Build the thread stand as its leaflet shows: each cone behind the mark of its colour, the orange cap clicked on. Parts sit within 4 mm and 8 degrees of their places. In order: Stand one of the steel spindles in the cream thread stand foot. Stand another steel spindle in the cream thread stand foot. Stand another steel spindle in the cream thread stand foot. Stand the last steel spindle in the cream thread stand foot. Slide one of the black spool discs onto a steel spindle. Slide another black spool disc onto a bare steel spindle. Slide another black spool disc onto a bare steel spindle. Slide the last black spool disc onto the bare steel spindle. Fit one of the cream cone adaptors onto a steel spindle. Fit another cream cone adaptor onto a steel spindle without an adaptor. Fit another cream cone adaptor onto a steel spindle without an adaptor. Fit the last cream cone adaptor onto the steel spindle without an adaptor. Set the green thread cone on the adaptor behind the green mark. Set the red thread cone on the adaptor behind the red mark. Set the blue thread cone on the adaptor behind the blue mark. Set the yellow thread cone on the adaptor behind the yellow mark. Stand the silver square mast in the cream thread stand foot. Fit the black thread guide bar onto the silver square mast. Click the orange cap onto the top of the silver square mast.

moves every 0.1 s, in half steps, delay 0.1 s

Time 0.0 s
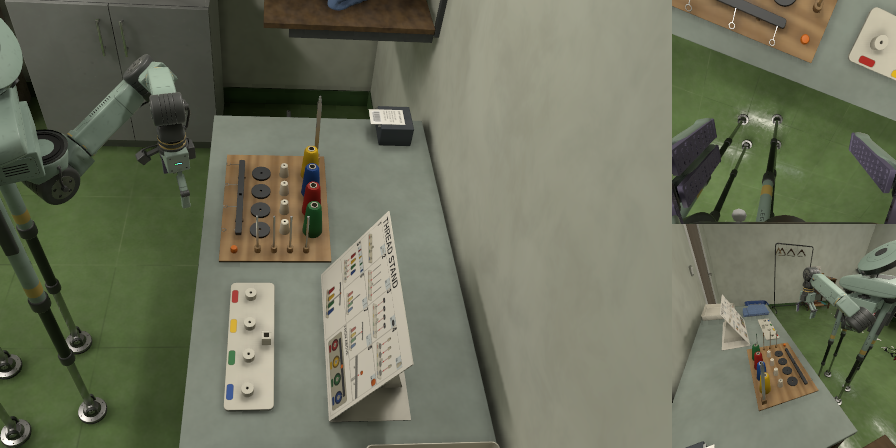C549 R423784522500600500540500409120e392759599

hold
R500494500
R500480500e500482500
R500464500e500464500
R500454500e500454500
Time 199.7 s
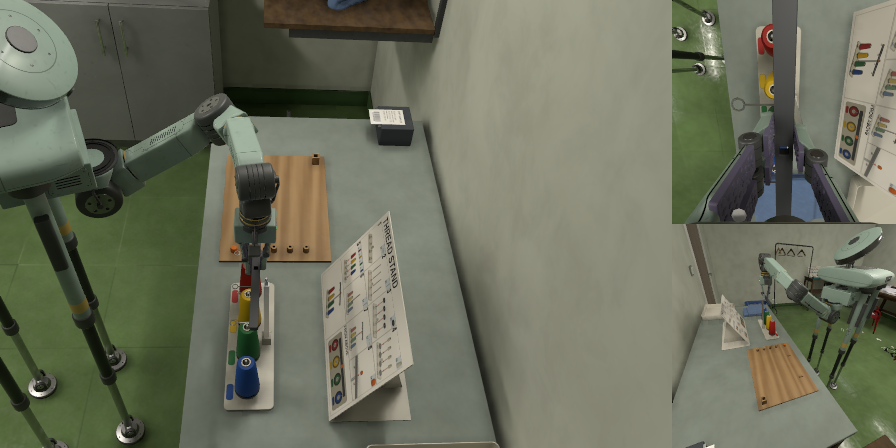C549 R477773457500600500600500505017e450743537

Re504504496
hold
hold
hold
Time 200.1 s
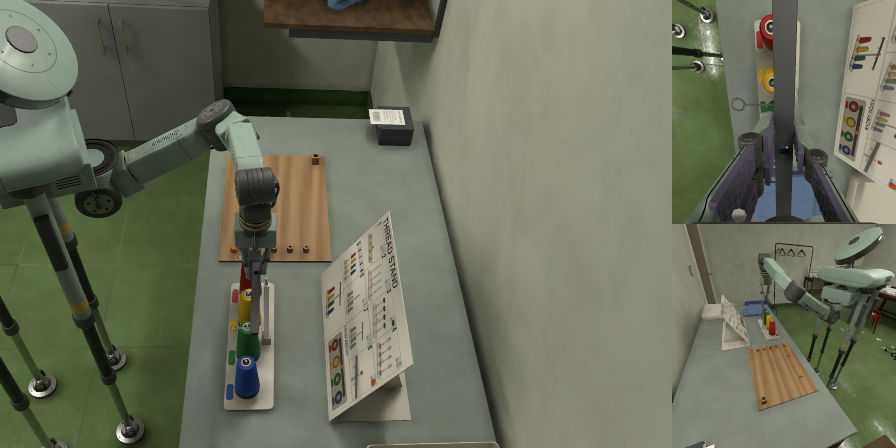C549 R477773456500600500600500505017e450744536

R514500500
R528502501
R528506501
R520510502
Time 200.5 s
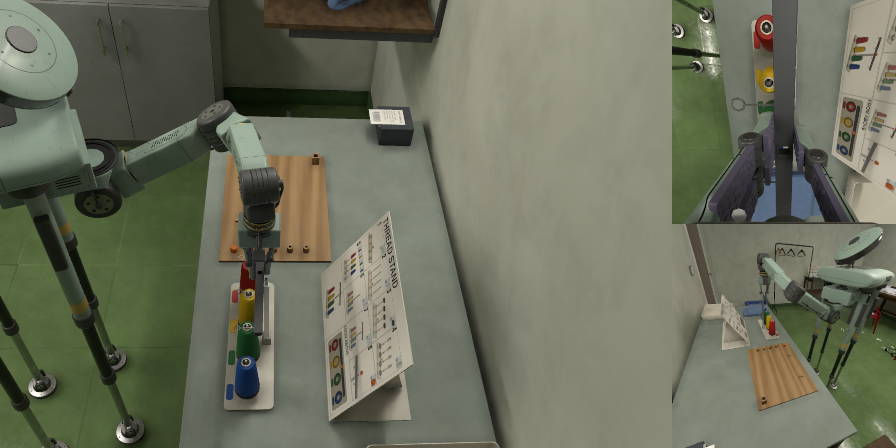C549 R480773456499600500600501505017e451744535

R510510501
R504512500
R500512500
R500514500
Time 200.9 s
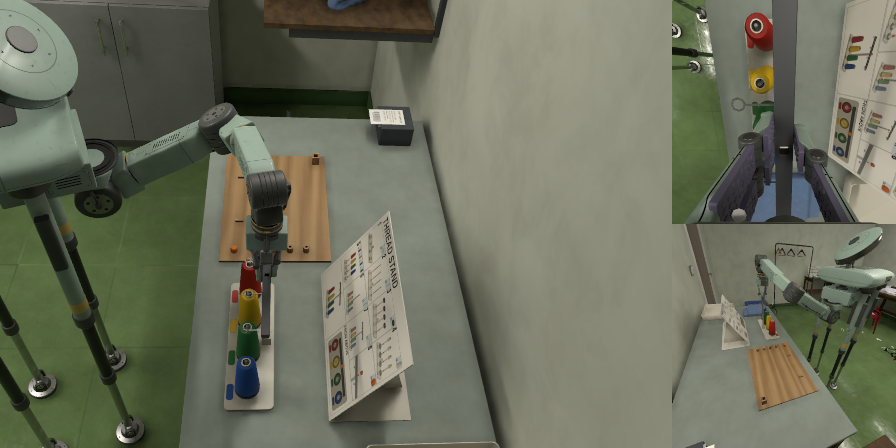C549 R482776456500600500600500505017e452746535

R500514500
R500514500
R500514500
R500516500
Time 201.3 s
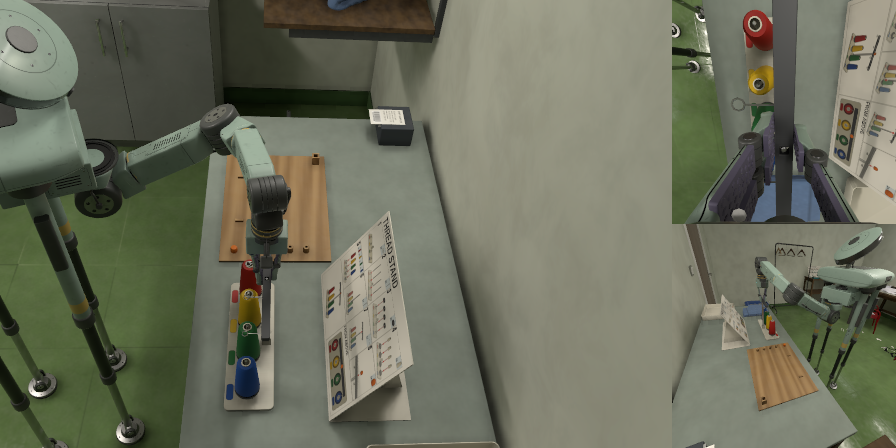C549 R482779456500600500600500505017e452747536

hold
hold
hold
R500500500500500500511
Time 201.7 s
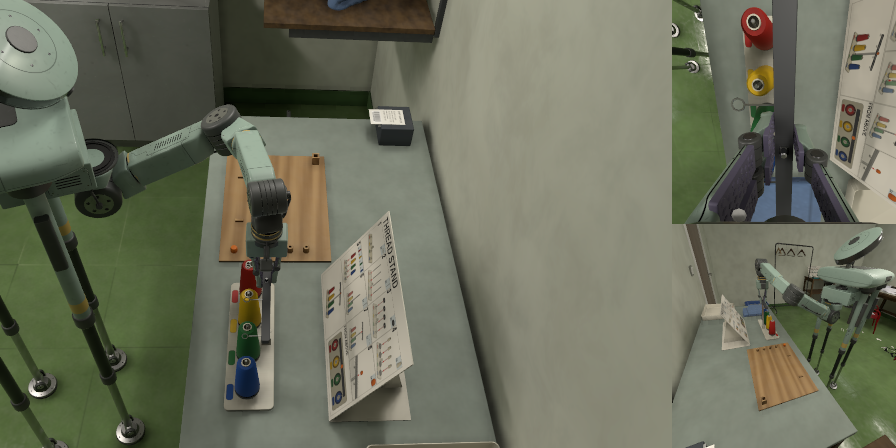C549 R482780456500600500600500505017e453747537

hold
hold
hold
hold
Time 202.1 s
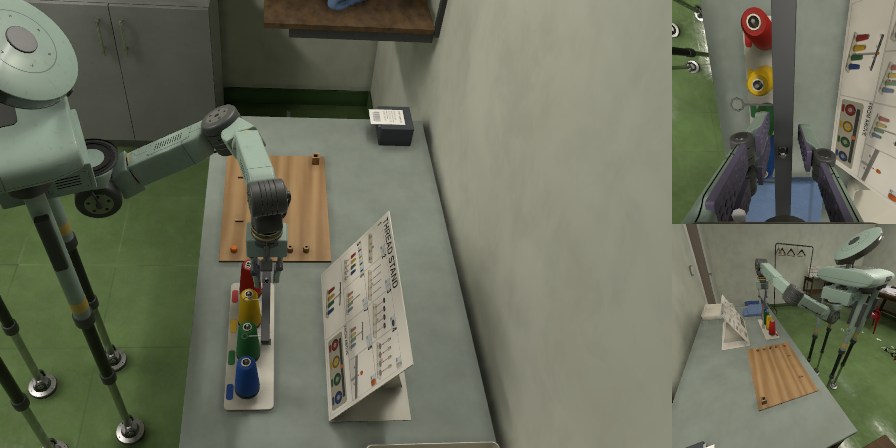C549 R482780456500600500600500505028e453748537

hold
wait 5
R500482502
R498464504500500500507
R492456517
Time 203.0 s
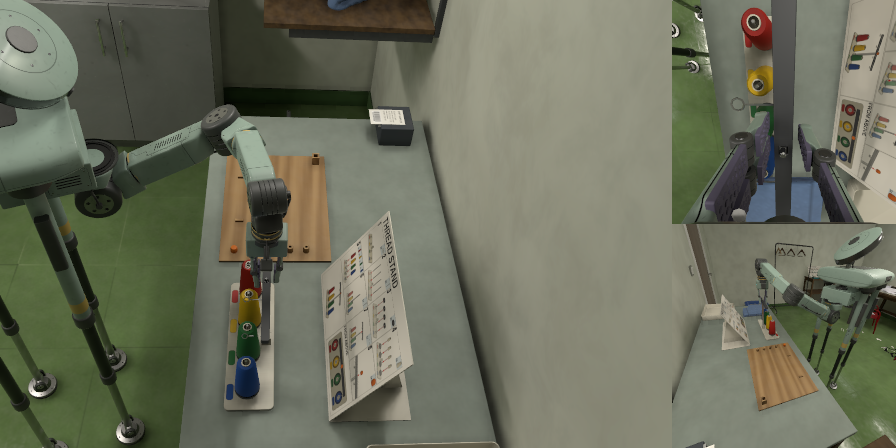C549 R482778456500600500600500505029e452746536

R484464536
R475480565
R465494586
R458500599
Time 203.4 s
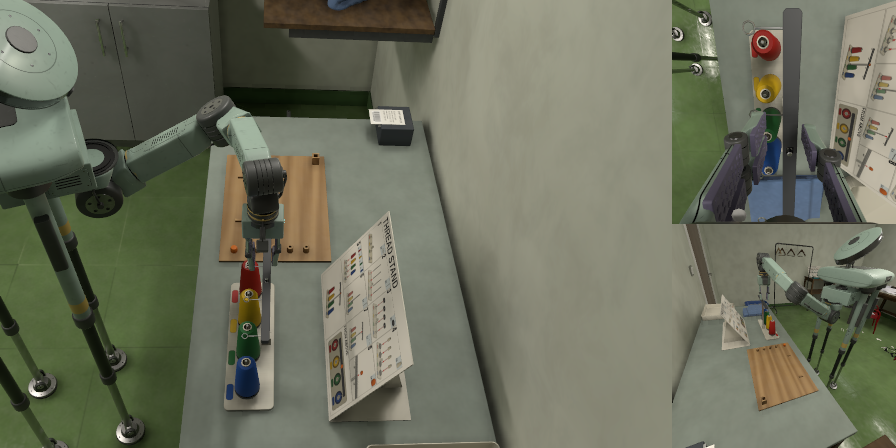C549 R478772466500600500600500505036e448744547

R457502605
R455504607
R457506607
R457512607
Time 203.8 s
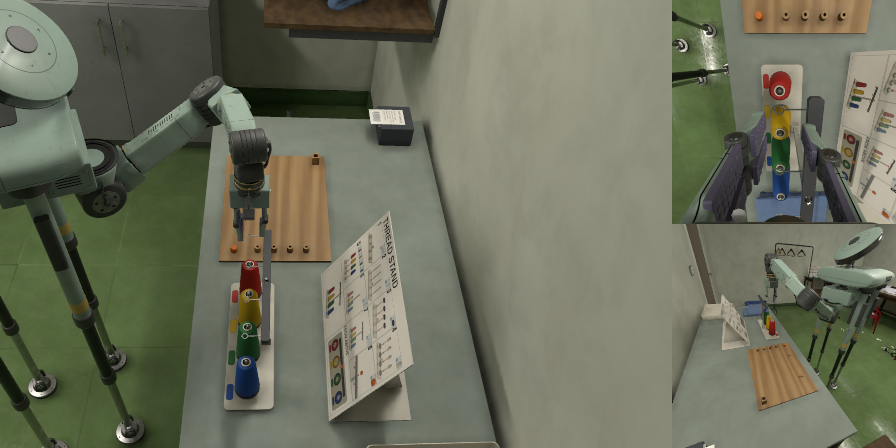C549 R469772487501600499600499505036e439747569

R459522601
R463550586e439526583
R471576570e442530573
R480598553e454540561
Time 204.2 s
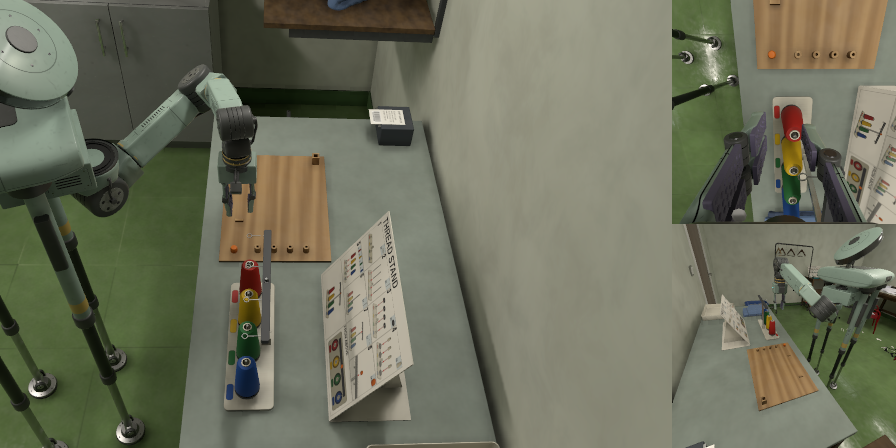C549 R461780507501600499600499505036e427753586

R484606540e453530551
R488608534e456528543
R486606534
R486606534
